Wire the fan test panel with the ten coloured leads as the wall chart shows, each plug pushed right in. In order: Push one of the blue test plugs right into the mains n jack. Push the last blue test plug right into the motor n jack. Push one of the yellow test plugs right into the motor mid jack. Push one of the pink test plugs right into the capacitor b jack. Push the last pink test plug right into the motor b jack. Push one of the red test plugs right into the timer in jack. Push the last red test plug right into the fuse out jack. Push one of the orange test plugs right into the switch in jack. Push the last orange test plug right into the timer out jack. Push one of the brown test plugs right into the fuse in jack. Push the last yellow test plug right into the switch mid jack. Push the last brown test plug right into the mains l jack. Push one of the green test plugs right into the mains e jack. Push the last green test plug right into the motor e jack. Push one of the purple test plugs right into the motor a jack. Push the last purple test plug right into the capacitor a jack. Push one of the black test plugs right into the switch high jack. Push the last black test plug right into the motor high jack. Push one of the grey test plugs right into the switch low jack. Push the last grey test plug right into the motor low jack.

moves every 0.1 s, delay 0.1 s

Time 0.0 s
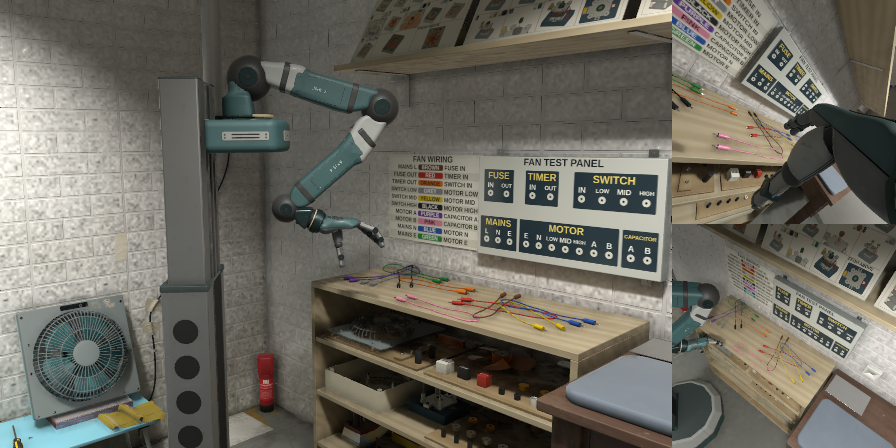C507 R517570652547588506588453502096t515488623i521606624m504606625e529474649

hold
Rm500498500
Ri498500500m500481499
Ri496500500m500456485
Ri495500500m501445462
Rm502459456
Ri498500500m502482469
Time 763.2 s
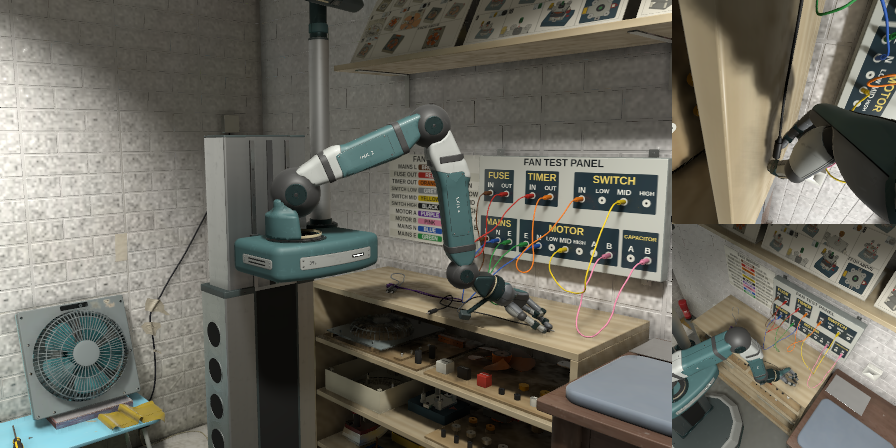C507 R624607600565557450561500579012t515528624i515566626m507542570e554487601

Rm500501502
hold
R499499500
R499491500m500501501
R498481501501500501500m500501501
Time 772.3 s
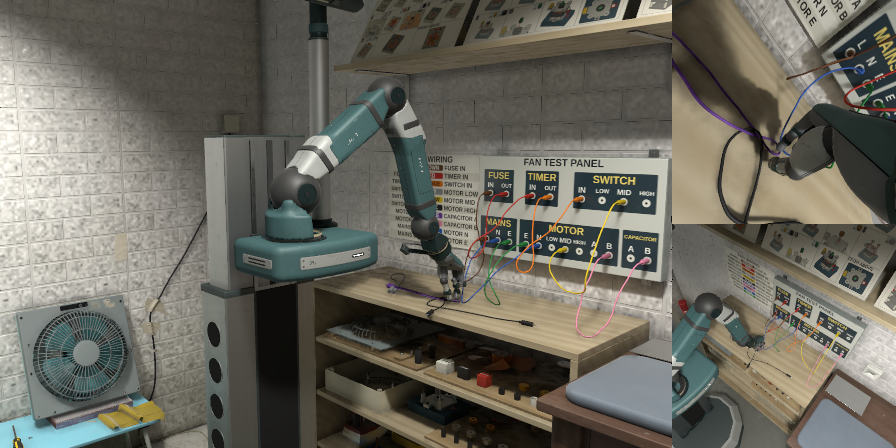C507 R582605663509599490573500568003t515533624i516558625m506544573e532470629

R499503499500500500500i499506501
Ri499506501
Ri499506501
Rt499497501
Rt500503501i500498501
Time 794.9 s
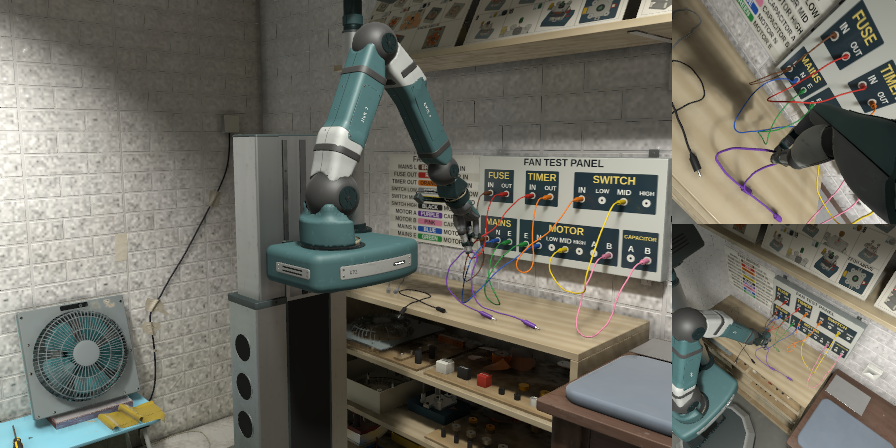C507 R587567641510599490566501575000t515540625i516553626m506544568e522444588

R489528512500496500500
R490528512500497500500
R491529511501497500500
R491529509500497500500
R492530507500498500500
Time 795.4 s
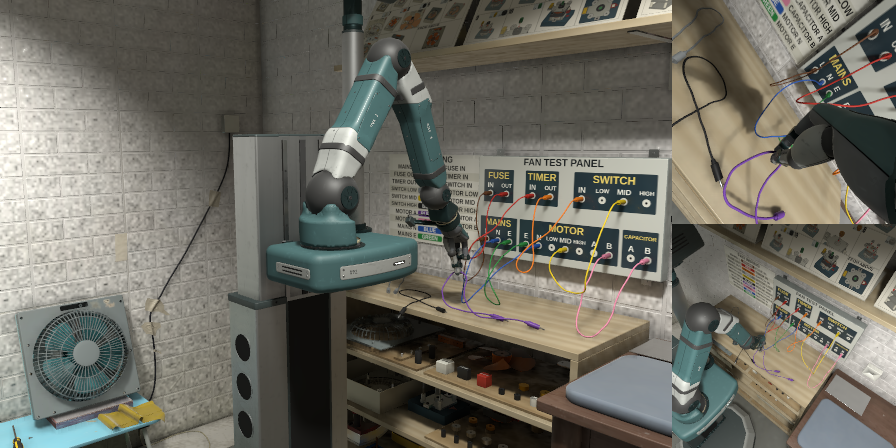C507 R582583647510599491561501579000t515540625i516553626m506544568e531451599

R494530507500498500500
R495531506
R496531504500499500500
R497528502
R498523502
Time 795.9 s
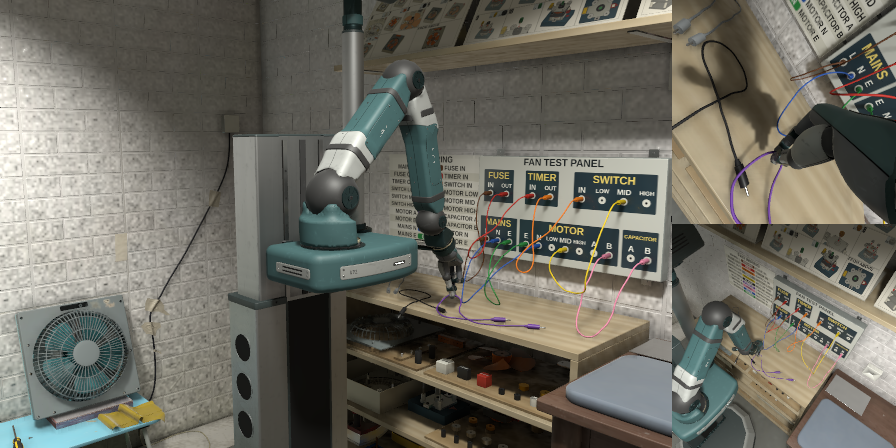C507 R579600650510599491558502581000t515540625i516553626m506544568e540461610

R498513501
hold
hold
hold
R500500500
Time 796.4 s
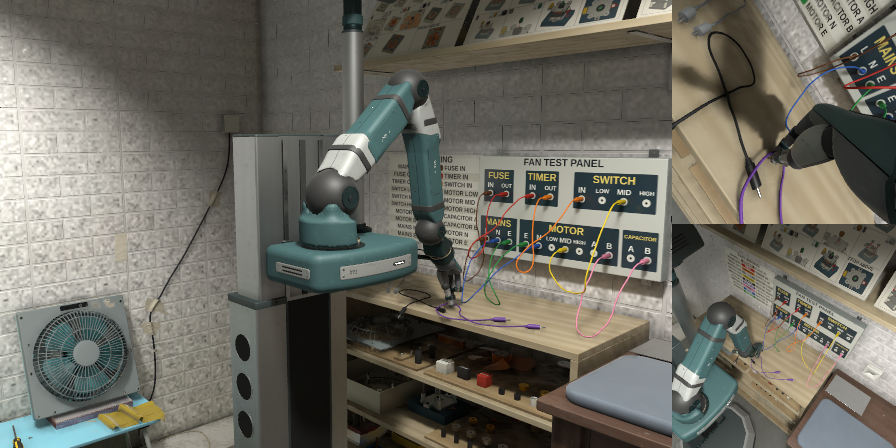C507 R579604651510599491558501581000t515540625i516553626m506544568e543466614

R502501501
R506501504
R510502506
R512503507
R511502506
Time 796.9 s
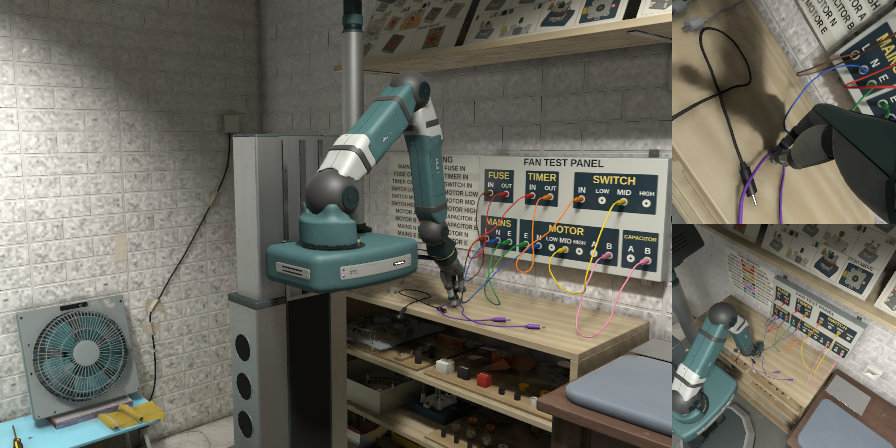C507 R582605652510599491558502581000t515540625i516553626m506544568e544467614

R506501503
hold
hold
hold
hold
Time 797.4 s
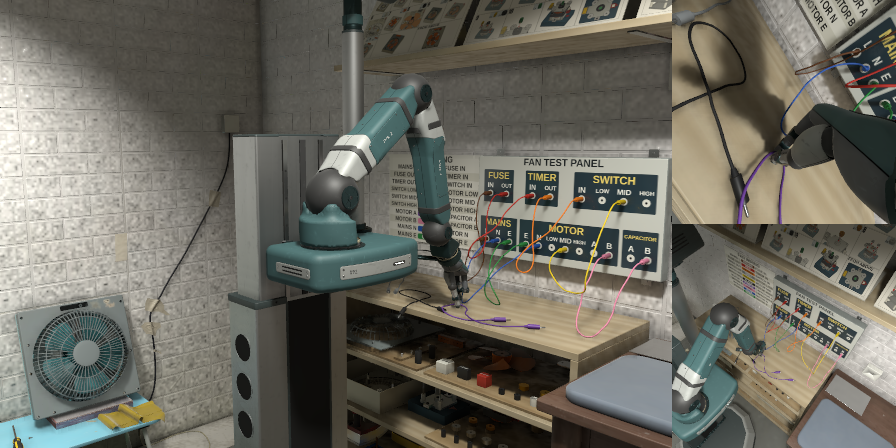C507 R584606654510599491558502581000t515540625i516553626m506544568e545469615

Rt500503499i500497499m500500502
Rt500495499i499506500m500499504
Rt500488499i498514500m500500506
Rt501487499i499513499m500500505
Rm500500502
Rt500496500m500500501
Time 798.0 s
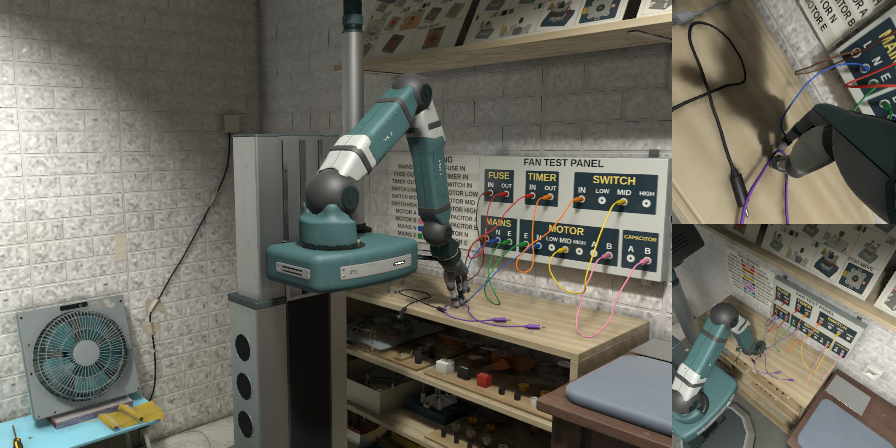C507 R584606654510599491558502581007t515531624i515563626m506544574e545469615

Ri500501500
R500499500
R499493499
R498485498501501500500
R499481494
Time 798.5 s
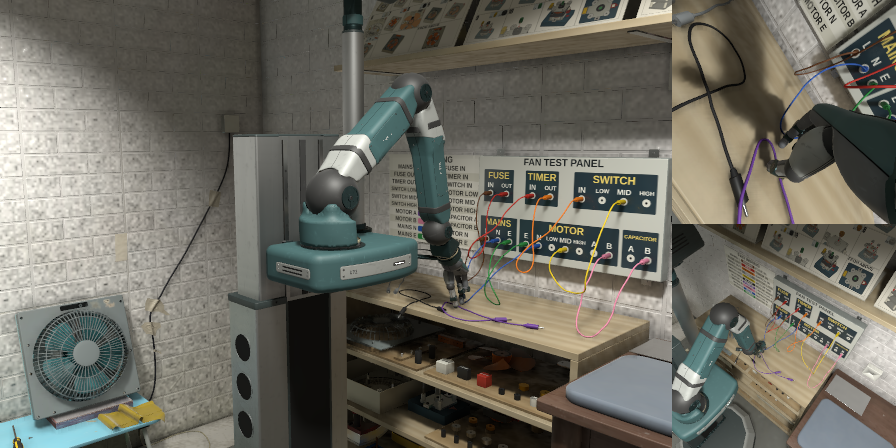C507 R584605654510599491558502581013t515527624i515566625m506544574e544468614

R500480490500502500500
R501481487500502500500
R501483484500503500500
R501485484500503500500
R501487485499503500500
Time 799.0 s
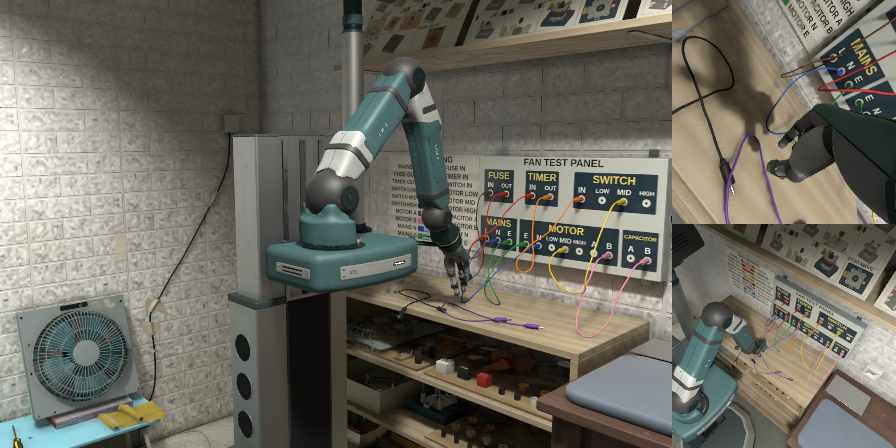C507 R584594648510599491562501579013t515527624i515566625m506544574e540459607

R501491490
hold
hold
hold
B496500499
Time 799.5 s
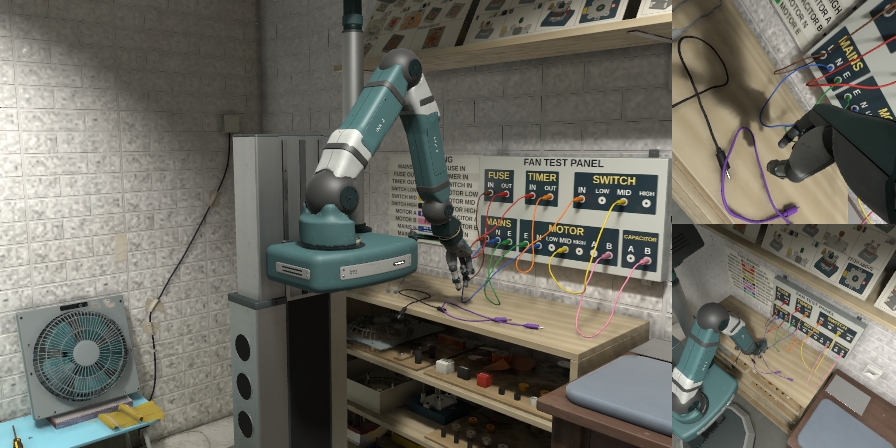C507 R584591644510599490563501577013t515527624i515566625m506544574e538456603

B486500495
R499500501500500500500 B474500491
B469500489
B477500491
hold
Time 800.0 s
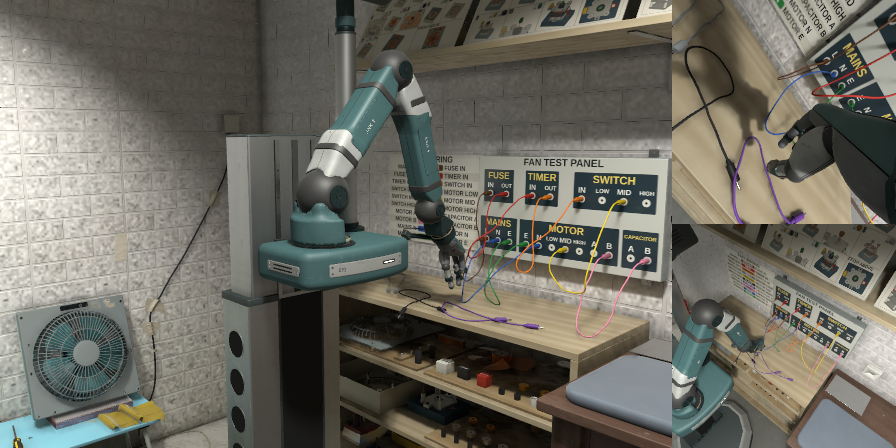C507 R579591650510599490565501576013t515527624i515566625m506544574e532456609

hold
hold
hold
hold
hold
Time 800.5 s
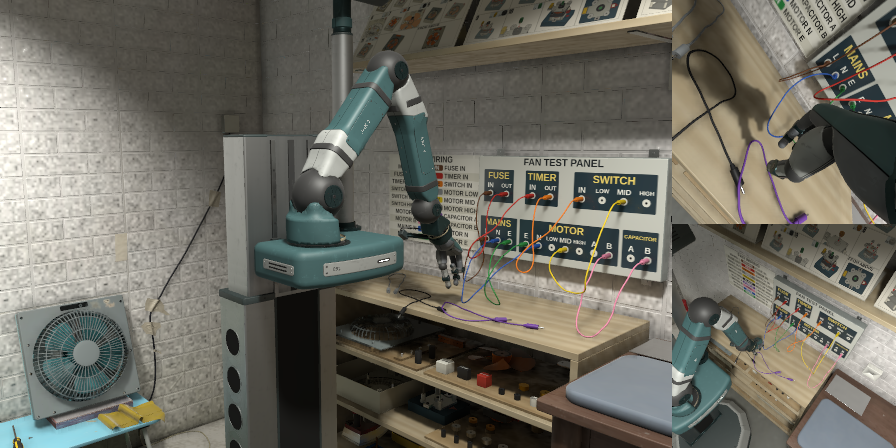C507 R578591650510599490566501575013t515527624i515566625m506544574e531456610

R506500492499499497500
R511500483498498493500
R517500474497497490500
R522501468495496488500
R525502465494496486500
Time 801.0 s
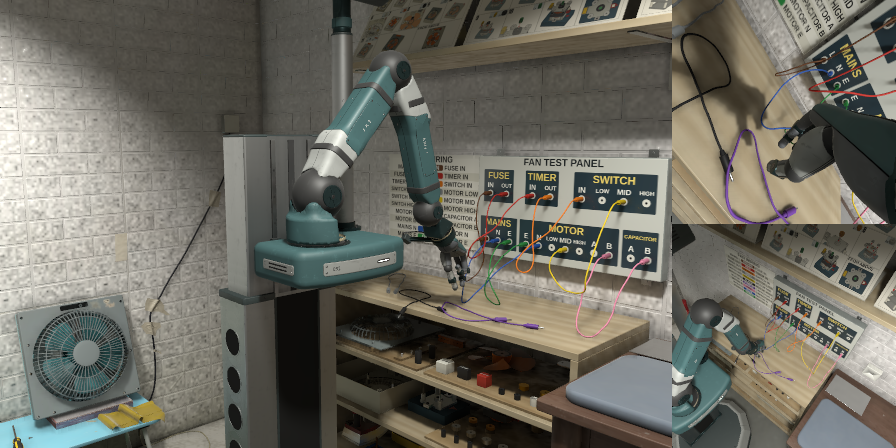C507 R583591644519598488563497577013t515527624i515566625m506544574e533456608

R526503464493496485500
R527504465492496485500
R526506468491496486500
R525509471491496486500
R525511472490496486500
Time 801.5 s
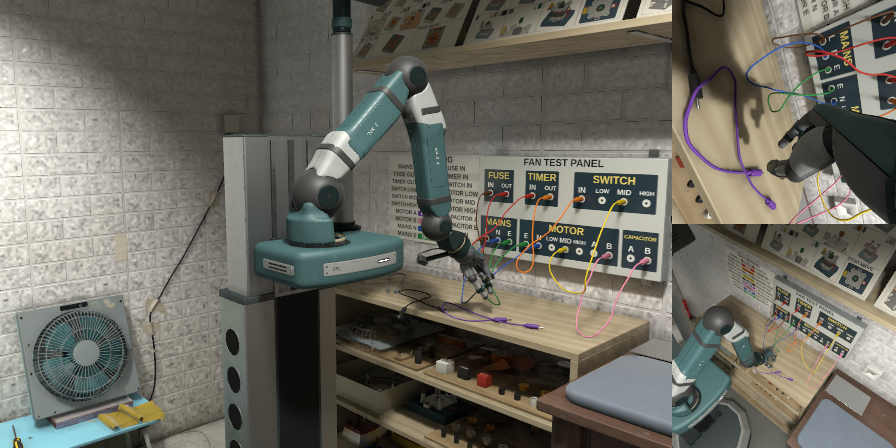C507 R598592626544587478556493583013t515527624i515566625m506544574e542461603

R525512473489496486500
R524513475489496487500
R522512478490497488500
R519511480491498490500
R515508484492498492500
